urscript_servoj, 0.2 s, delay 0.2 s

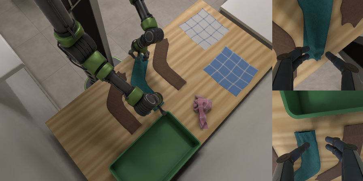R joints 7 2 72 42 -70 87, 467 -195 853, 0 0 -100, -31 -95 0, 41, tips 0 -30 145, 12 28 147, -12 28 147. L joints -34 -11 85 32 -98 53, 250 39 852, 1 1 -100, -93 -36 -1, 42, tips 0 30 145, 12 -29 147, -12 -29 147. Torso joints 843. Base. Camera 497 -432 1750, -16 29 -94, 86 50 1
servoj([0.1140, 0.0300, 1.2480, 0.7368, -1.2165, 1.5266]) # right
rq_move(172) # right
set_thumb([0.000, -0.030, 0.145]) # right
set_index([0.012, 0.028, 0.147]) # right
set_middle([-0.012, 0.028, 0.147]) # right
servoj([-0.5973, -0.1938, 1.4763, 0.5522, -1.7021, 0.9207]) # left
rq_move(170) # left
set_thumb([0.000, 0.030, 0.145]) # left
set_index([0.012, -0.029, 0.147]) # left
set_middle([-0.012, -0.029, 0.147]) # left
set_torso([0.843])
set_base([0.000, 0.000, 0.0000])

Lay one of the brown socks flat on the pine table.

servoj([0.3252, 0.0087, 1.2998, 0.7119, -1.3755, 1.3924]) # right
rq_move(171) # right
set_thumb([0.000, -0.029, 0.145]) # right
servoj([-0.8407, -0.1208, 1.4349, 0.6407, -1.5953, 1.1302]) # left
set_index([0.012, -0.030, 0.147]) # left
set_middle([-0.012, -0.030, 0.147]) # left
set_base([0.000, 0.000, 0.0002])
